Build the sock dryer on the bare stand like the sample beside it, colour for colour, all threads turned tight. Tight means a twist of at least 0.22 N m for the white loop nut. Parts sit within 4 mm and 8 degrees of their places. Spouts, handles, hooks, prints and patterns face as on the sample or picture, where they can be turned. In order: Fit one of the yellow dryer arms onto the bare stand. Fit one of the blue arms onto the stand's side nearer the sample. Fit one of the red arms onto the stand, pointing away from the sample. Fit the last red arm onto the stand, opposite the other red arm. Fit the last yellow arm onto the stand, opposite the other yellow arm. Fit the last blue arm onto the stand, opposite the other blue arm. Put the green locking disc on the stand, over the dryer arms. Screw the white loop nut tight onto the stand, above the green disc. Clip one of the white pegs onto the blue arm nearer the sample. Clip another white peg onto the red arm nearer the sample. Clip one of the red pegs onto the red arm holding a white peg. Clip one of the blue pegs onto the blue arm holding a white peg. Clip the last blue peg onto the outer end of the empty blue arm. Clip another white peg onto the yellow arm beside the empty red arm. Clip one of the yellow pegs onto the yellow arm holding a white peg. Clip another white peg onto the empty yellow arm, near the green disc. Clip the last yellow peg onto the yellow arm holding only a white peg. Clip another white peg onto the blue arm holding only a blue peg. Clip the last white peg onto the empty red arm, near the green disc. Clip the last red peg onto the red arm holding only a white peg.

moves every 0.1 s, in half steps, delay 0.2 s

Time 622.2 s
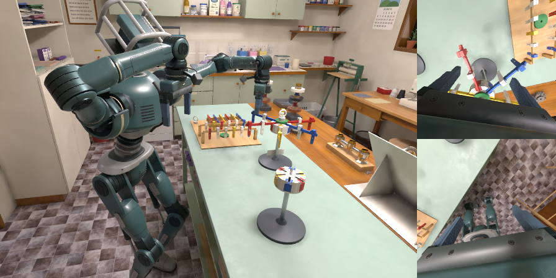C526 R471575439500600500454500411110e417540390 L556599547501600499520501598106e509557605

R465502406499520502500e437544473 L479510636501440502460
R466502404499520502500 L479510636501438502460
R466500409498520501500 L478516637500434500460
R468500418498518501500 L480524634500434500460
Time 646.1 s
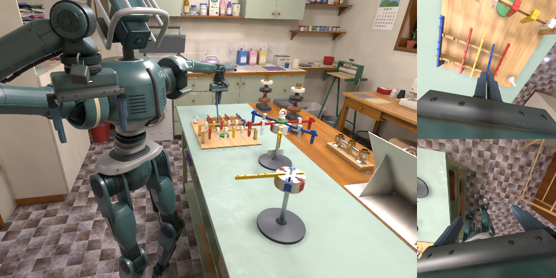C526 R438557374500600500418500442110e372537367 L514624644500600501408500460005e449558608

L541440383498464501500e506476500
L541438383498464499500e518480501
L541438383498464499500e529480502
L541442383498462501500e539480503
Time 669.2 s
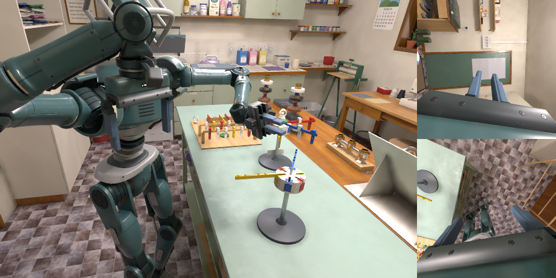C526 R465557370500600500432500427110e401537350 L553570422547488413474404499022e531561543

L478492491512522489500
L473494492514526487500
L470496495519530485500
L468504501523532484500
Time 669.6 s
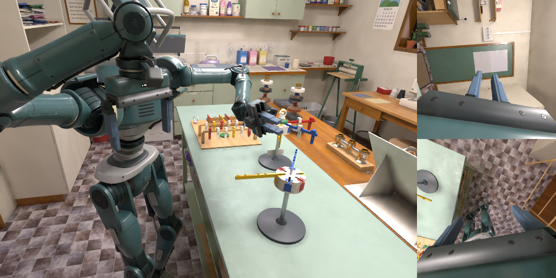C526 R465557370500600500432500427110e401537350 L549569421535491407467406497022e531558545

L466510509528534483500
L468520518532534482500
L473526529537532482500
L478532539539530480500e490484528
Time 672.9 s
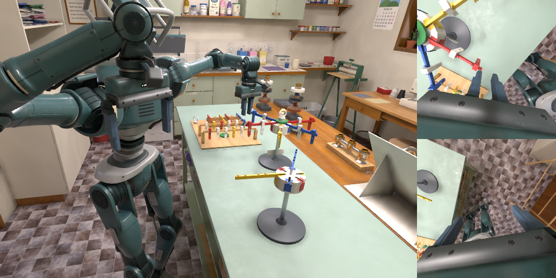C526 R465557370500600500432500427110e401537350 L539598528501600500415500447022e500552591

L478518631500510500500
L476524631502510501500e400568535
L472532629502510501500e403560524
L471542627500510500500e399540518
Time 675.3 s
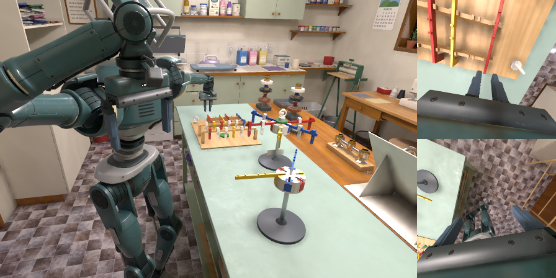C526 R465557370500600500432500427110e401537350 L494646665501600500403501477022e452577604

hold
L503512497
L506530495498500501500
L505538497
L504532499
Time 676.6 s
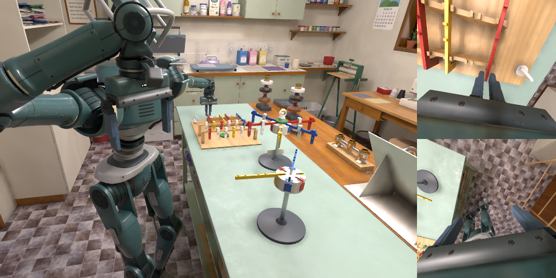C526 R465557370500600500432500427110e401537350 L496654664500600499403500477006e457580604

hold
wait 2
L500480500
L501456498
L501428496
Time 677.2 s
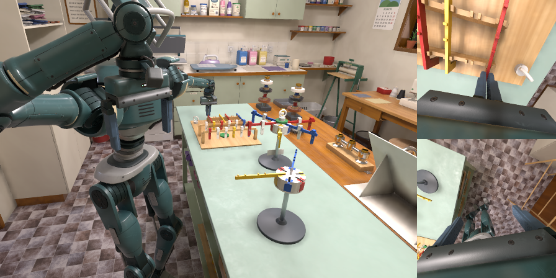C526 R465557370500600500432500427110e401537350 L496653664500600499403500477005e456580604

L503412488e465466504
L514418467500498500500e458472502
L527434443500494500500e458478500
L541442418498492501500e465484498
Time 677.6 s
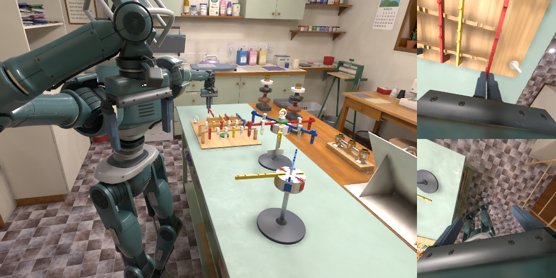C526 R465557370500600500432500427110e401537350 L497636661500600500403500477005e449573605

L548444400498490501500e473488498
L553444391498488499500e482490499
L554444389498486499500e494492500
L553444391498486499500e506494502
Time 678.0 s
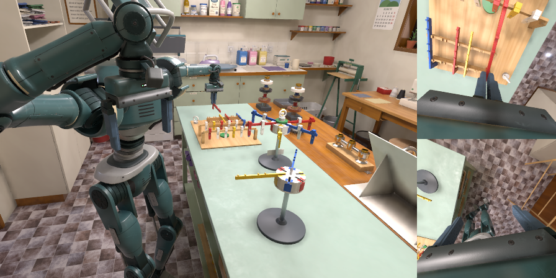C526 R465557370500600500432500427110e401537350 L506624642500600501405500470005e442570605

L553444391498486499500e520496504
L555442391498484499500e529478507
L555444391498484499500e540476507
L555444389499484502500e550488506
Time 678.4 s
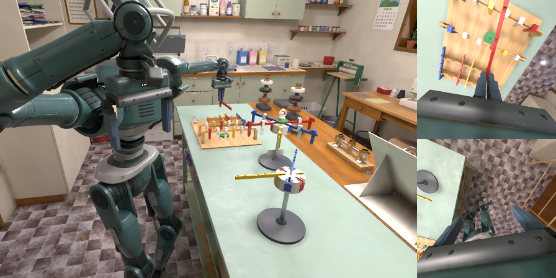C526 R465557370500600500432500427110e401537350 L517611619500600501408501460005e445567605

L555446391499484502500e565494505
L555452389498484499500e575492501
L556460387498482499500e578488498
L557464385500482500500e590486491
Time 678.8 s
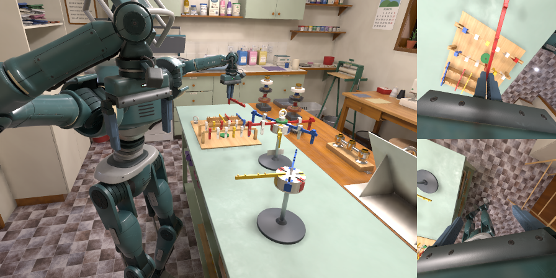C526 R465557370500600500432500427110e401537350 L529600596500600500414500449005e458565606

L557466383500482500500
L558466381498482499500
L558466380498482499500
L558474380500482500500
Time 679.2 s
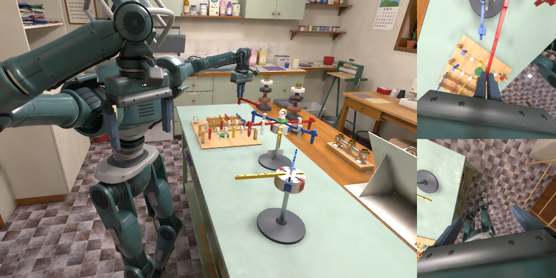C526 R465557370500600500432500427110e401537350 L542592568500600500422500438005e478561603

L558484380500482500500
L558496381498480499500
L556502379498480499500
L556504379500482500500e589478424
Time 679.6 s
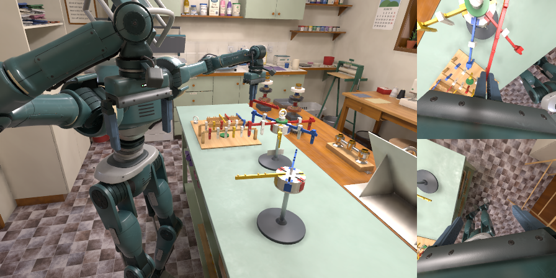C526 R465557370500600500432500427110e401537350 L553589546500600500430500429005e500557592

L558506380501484498500
L560504380501484498500
L558506381501484498500
L557504383501484498500
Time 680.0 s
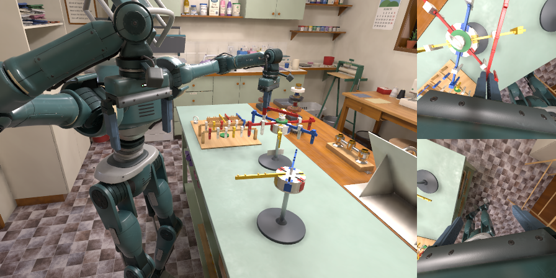C526 R465557370500600500432500427110e401537350 L567590517499600500440500420005e517553574

L559504386501484498500
L558502388499486498500
L554502395499488498500
L543502419501492498500
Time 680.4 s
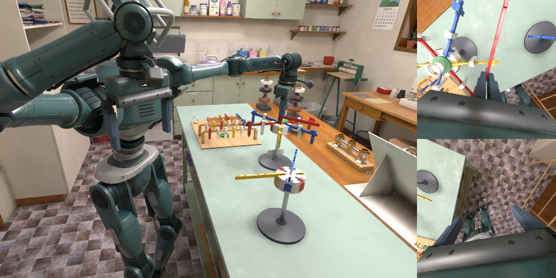C526 R465557370500600500432500427110e401537350 L577591496499600500449500414005e529551550

L530502446501494498500
L516500473
L506500493
hold
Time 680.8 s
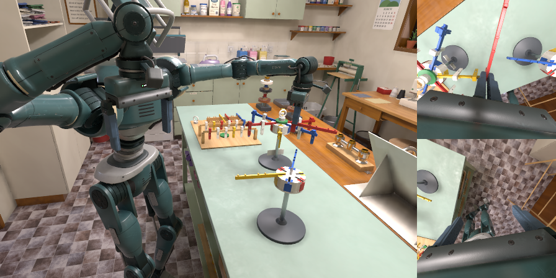C526 R465557370500600500432500427110e401537350 L583591483500600500453500412005e532550535

hold
L500500500 B500500499
B500501491
B499501477
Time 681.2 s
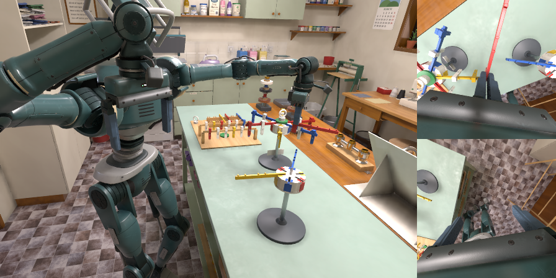C526 R465557370500600500432500427110e401537350 L584591483500600500453500412005e532550535

B499502460
B498502446
B498503436
B498503431
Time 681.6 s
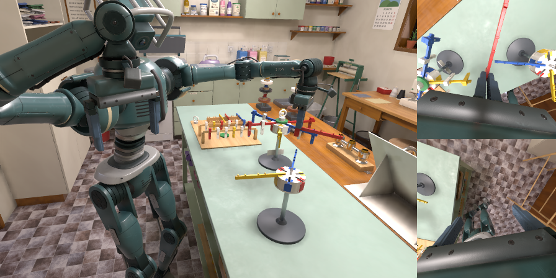C526 R453557367500600500425500434110e387537353 L583591467500600500444500417005e537550524

B498503429
B498503430
B499503438
B499503449
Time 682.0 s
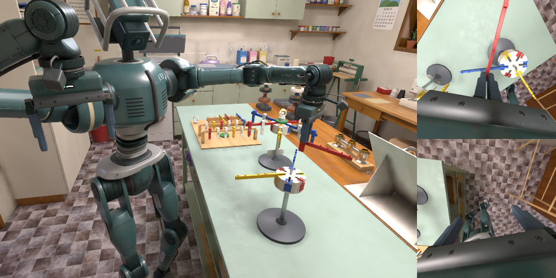C526 R429557365500600500413500451110e361537365 L576591436500600500428500431005e543550501

B499502463
B499501480
hold
hold
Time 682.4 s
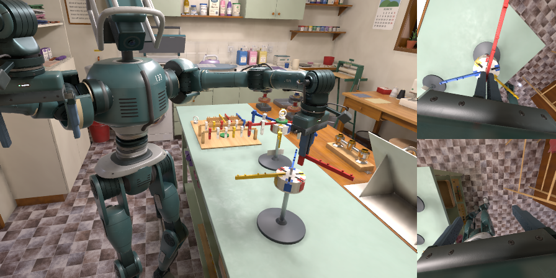C526 R415557366500600500408500461110e348537373 L570591419500600500420500439005e544550487

hold
hold
hold
L500510500
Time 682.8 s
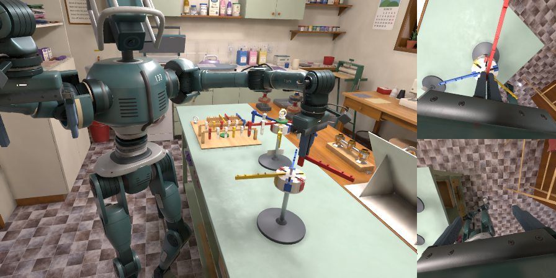C526 R415557366500600500408500461110e349537373 L570591419500600500421500439005e544550488

L501520498
L501526498
L501524498
L500514500
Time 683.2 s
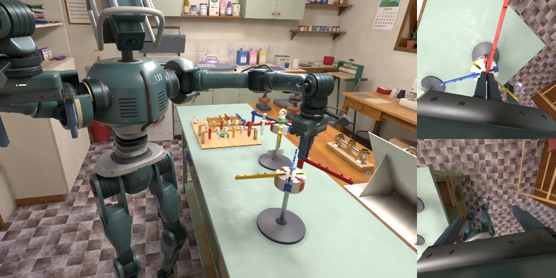C526 R415557366500600500408500461110e349537373 L570595419500600500421500439005e545552488

hold
hold
L500514500489500495500
L499528502483498489500
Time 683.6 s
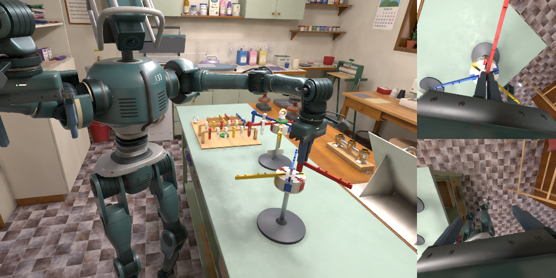C526 R415557366500600500408500461110e349537373 L570596419500600500421500439005e545553488

L501530504483498489500
L499520502488500492500
L499510502
L501504502499500498500
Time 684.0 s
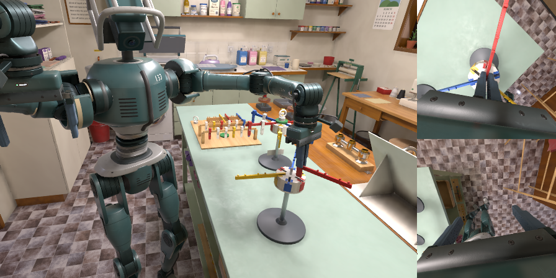C526 R415557366500600500408500461110e349537373 L570602419508599489421499439005e548556497

L498502499
L495502496
L499502498
L504502501
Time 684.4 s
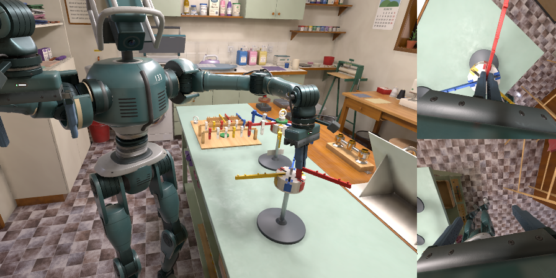C526 R415557366500600500408500461110e349537373 L570602419509599488421500439005e548557497

L501502502
hold
L497500503
L495500503
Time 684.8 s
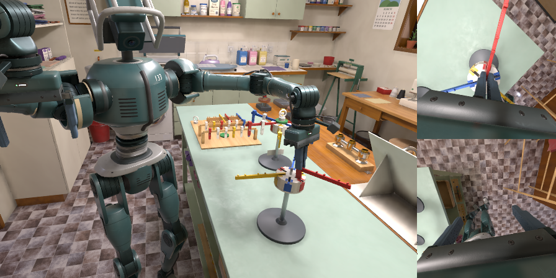C526 R415557366500600500408500461110e348537373 L570603419509599488421500439005e548557498

L498504501505500504500
L501506498508500507500
L503510497514500510500
L503510497514500510500
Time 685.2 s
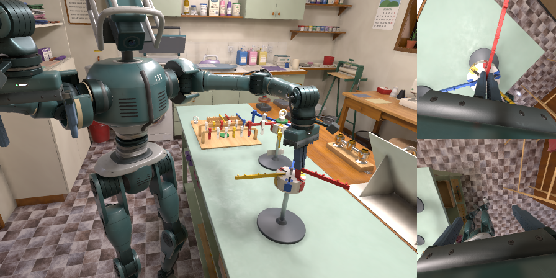C526 R415557366500600500408500461110e348537373 L570603419506600492421500439005e547557496

L501506496508500507500
L500502500503500503500
L500500500
hold
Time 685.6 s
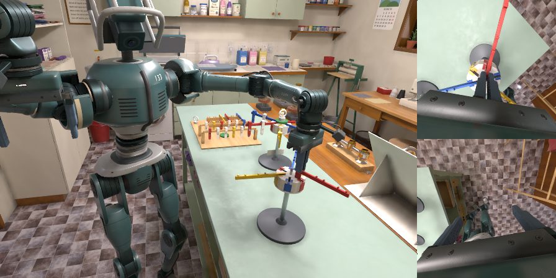C526 R415557366500600500408500461110e349537373 L570604419501600498421500439005e546557491

L500502500
L500514500502500501500
L501528498503500503500
L501532498
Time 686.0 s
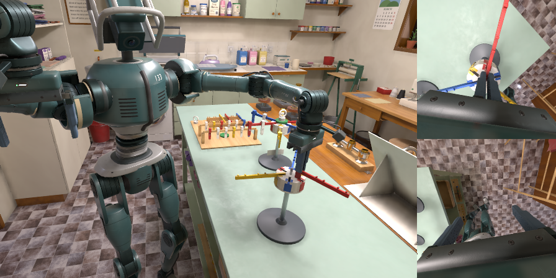C526 R415557366500600500408500461110e349537373 L570605419501600498421500439005e546557490

L501526498
L500516500
L500512500
hold
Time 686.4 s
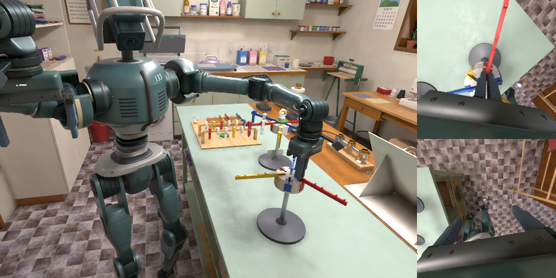C526 R415557366500600500408500461110e349537373 L570611419500600499421499439005e546560489

hold
L500500500
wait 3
L500500500500500500510
hold
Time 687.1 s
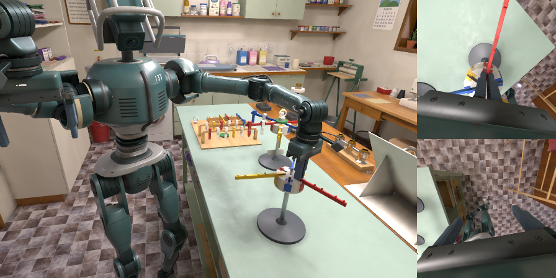C526 R415557366500600500408500461110e348537373 L570611419500600499421499439005e546560489

hold
hold
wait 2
L500482500
L501462502
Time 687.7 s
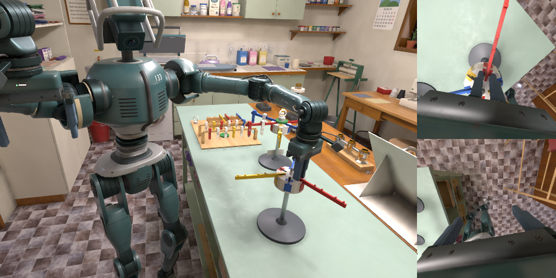C526 R415557366500600500408500461110e349537373 L570611419500600499421499439015e546560489

L499448510500498500500
L497446524500494500507
L492462554500486500500
L489482586500478500500
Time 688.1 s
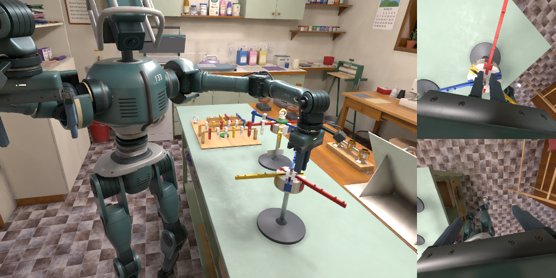C526 R415557365500600500408500461110e349537373 L570602421500600499422499437018e546556492

L484498612502472501500
L482502626500466500500
L480504632499460502500
L480504634501458502500
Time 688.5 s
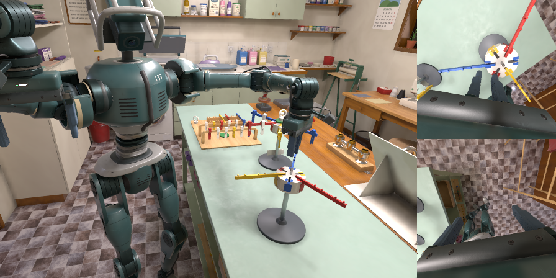C526 R415557366500600500408500461110e349537373 L567600442501600499436500423022e549556514

L480504632501458502500
L479504629502456501500
L480504632502452501500
L480504634501452502500
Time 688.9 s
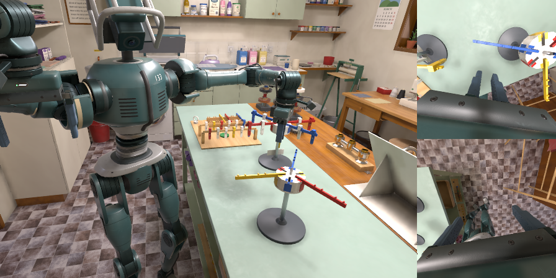C526 R415557366500600500408500461110e348537373 L563600470501600499462499407022e544558541

L480504634501450502500
L478504633501450502500
L478504631502448501500
Re500500500 L479502629500448500500e404512586
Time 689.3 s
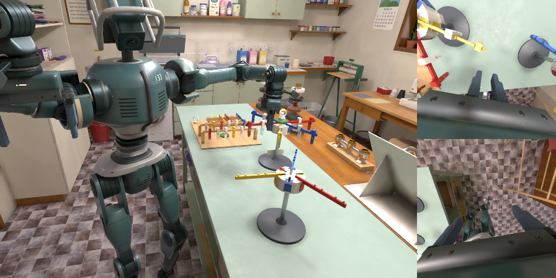C526 R415557366500600500408500461110e348537373 L559601498500600499498499400022e530559566

L479502629500448500500e396516576
L479504627501448502500e395516565
L478506631501448502500e392496554
L478504631502448501500e393486546
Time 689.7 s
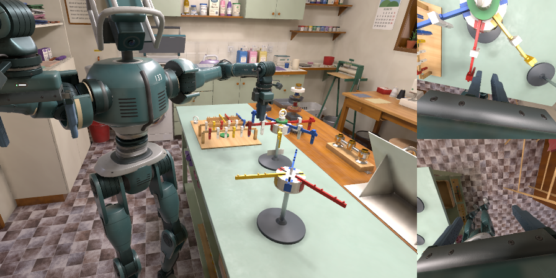C526 R415557366500600500408500461110e349537373 L554602525500600499535499406022e508562582

L478502631502448501500e397488532
L479502629502448501500e406498522
L479502629500448500500e414502514
L479506627500448500500e427502508
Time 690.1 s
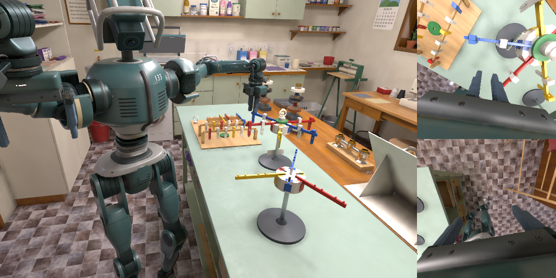C526 R415557366500600500408500461110e348537373 L550602553500600500568500427022e486560590

L478518623502452501500e439502503
L480532617502456501500e448508501
L481550613502458501500e463514499
L481562609502460501500e467516499
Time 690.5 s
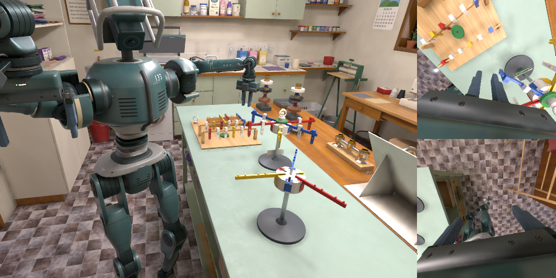C526 R415557366500600500408500461110e348537373 L545606579500600500589500455022e472561591

L481570609502462501500e480522498
L481570607500464500500e486522498
L481572607500464500500e499526498
L481572609502464499500e509528498
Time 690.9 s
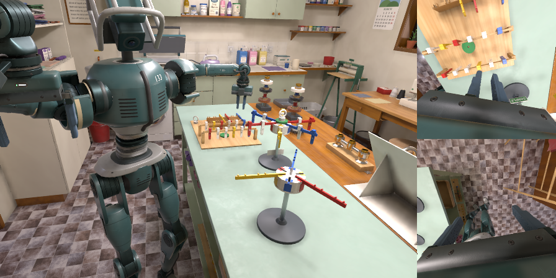C526 R415557366500600500408500461110e349537373 L541620602499600499598500482022e468566591

L483570608502468499500e521528498
L483570608502470501500e535534496
L485568606502472501500
L486564598502474499500
